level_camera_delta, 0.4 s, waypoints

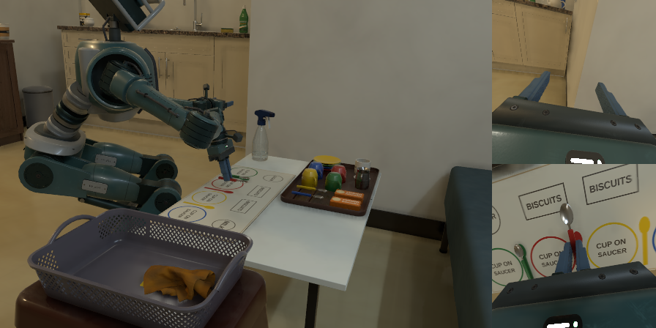R -46 486 1342, 26 96 -10, -38 1 -93, 9. L -102 345 2045, 45 0 89, 89 6 -45, 88. Base. Camera 543, 1 31 95, 100 -4 0

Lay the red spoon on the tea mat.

R454526512500500501497 L500500500500500500500
